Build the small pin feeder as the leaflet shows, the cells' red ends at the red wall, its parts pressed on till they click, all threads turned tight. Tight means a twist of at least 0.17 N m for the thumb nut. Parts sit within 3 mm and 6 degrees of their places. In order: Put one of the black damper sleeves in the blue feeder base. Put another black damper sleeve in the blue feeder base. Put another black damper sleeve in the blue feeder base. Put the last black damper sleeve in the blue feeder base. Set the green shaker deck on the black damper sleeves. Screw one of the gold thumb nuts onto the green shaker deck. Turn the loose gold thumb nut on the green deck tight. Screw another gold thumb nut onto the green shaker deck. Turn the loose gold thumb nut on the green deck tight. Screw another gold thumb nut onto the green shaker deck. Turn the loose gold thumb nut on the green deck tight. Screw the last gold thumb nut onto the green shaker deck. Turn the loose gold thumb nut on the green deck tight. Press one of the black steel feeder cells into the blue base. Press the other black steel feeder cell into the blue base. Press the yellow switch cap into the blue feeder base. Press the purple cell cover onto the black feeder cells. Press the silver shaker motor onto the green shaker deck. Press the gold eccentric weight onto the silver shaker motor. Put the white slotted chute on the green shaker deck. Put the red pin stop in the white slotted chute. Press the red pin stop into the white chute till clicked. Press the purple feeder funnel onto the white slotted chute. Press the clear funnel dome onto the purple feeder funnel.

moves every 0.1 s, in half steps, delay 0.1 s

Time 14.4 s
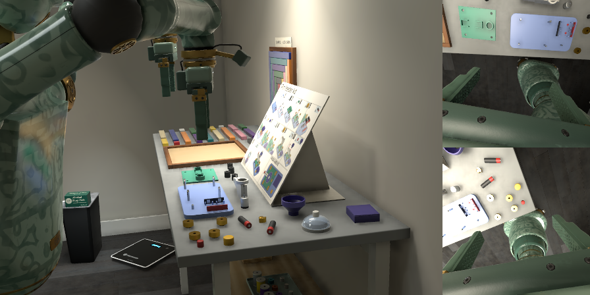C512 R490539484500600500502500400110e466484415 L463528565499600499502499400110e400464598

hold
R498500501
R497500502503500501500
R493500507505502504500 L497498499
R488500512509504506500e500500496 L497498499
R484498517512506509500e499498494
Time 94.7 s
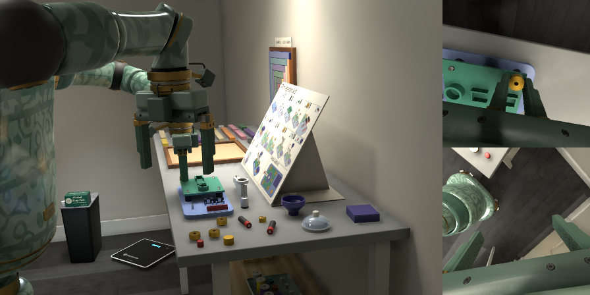C512 R481545441500600500590500456110e452492375 L469586563500600500507500600022e419517614

L496508500501580502500
L496508500501572502500
L497508502501572502500
L497508502501574502500
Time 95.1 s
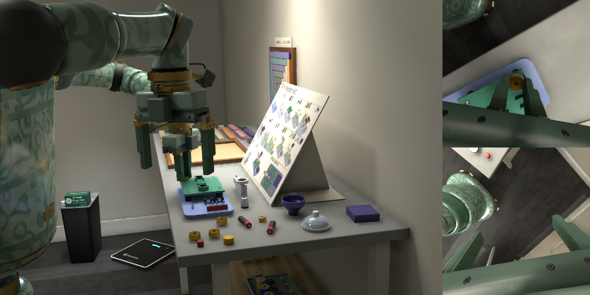C512 R481545441500600500590500456110e452492375 L469586563500600500561500579022e419518614

L497508502501570502500
L497508502501544502500
L498508501501518502500
hold
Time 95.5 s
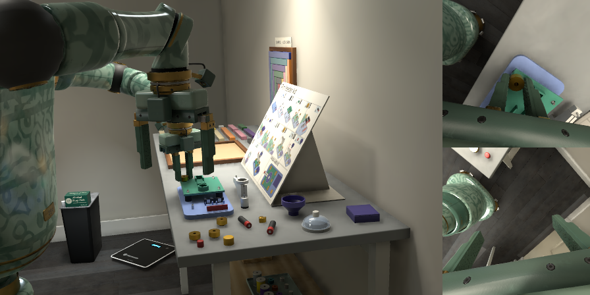C512 R481545441500600500590500456110e452492375 L469586563500600500586500551023e419518614

hold
L498508501500504500510
L498508501500504500505
L498506501
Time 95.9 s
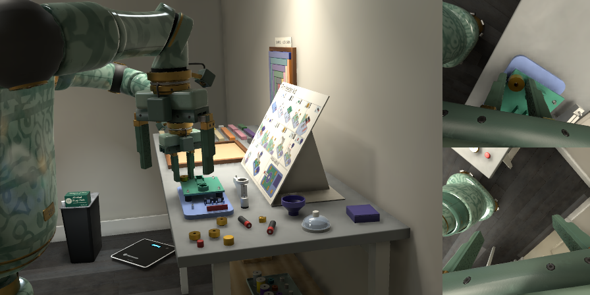C512 R481545441500600500590500456110e452492375 L469588563500600500587500550028e419519613

hold
L499488498
L499472498
L503464486500480500500
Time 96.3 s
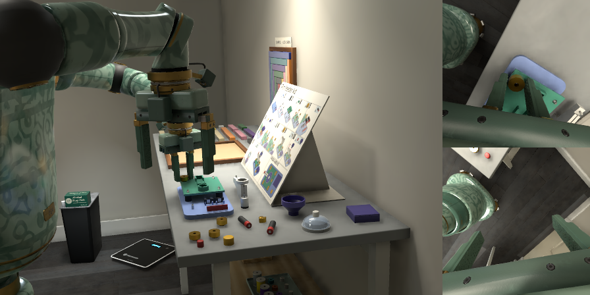C512 R481545441500600500590500456110e452492375 L469585563500600500587500549028e418518614

L511466465500450500500
L517476447500426500500e551494476
L521490435500410500500e559496471
L522500433500402500500
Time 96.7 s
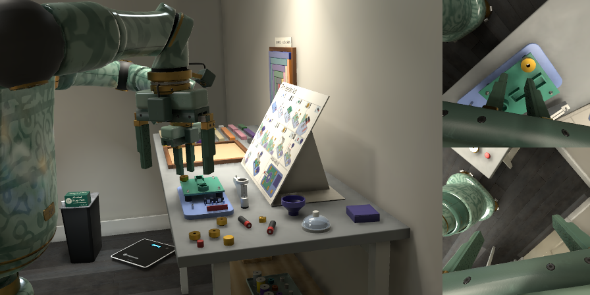C512 R481545441500600500590500456110e452492375 L472580552500600500552500585028e428516609

L521502431499400498500
L521502431499400498500
L523502430499400498500
L524502432499402498500
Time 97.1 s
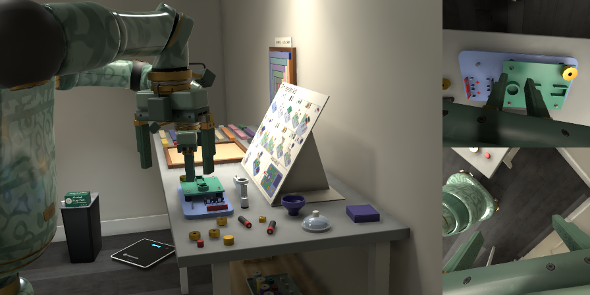C512 R481545441500600500590500456110e452492375 L477580537500600500480500598028e441517600

L522502433499402498500
L522500433497400499500
L521500431497400499500
L521500431500402500500
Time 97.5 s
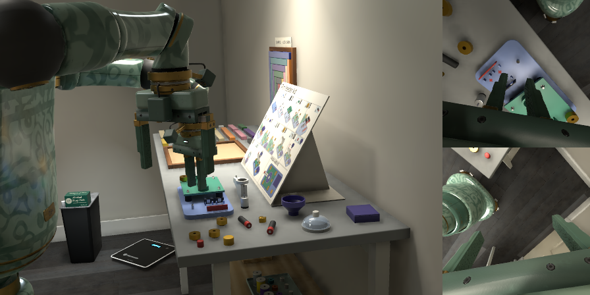C512 R481545441500600500590500456110e452492375 L482581522500600500418500558028e451515588

L522502433500402500500
L522502433499400498500
L522500433499400498500
L522500433499402498500
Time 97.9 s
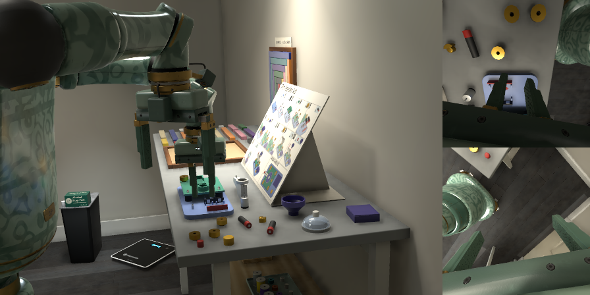C512 R481545441500600500590500456110e452492375 L487582508500600500401500486028e460512574

L521500431499402498500
L519504435499404498500
L518510442499410498500
L514516454497424499500
